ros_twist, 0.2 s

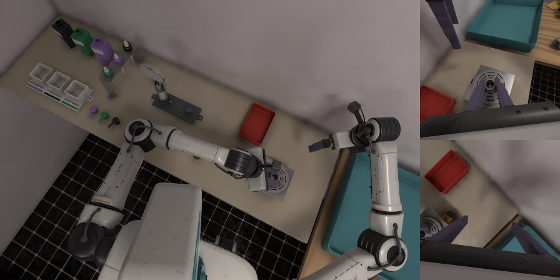R 585 -333 137, 15 9 -98, 49 -87 0, 128. L 421 -182 103, 22 -55 -81, -93 -36 0, 31. Camera 158 -24 992, 33 11 -94, 34 -94 1

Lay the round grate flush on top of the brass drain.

right_twist: {linear: {x: 0.000, y: 0.000, z: 0.000}, angular: {x: 0.00, y: 0.00, z: 0.00}}
right_gripper: {position: 0.128}
left_twist: {linear: {x: -0.001, y: 0.004, z: -0.024}, angular: {x: 0.00, y: 0.00, z: 0.00}}
left_gripper: {position: 0.021}
